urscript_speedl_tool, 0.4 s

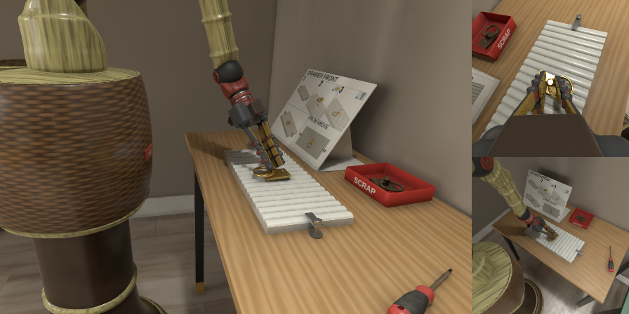R 111 311 755, 46 77 -44, -76 9 -64, 18. Base. Camera 358, 2 37 93, 100 -4 0

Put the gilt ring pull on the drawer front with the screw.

speedl(in_tool([-0.005, 0.002, 0.005, -0.05, -0.04, -0.04]), a=5)
rq_move(238)
set_base([0.000, 0.000, 0.000])
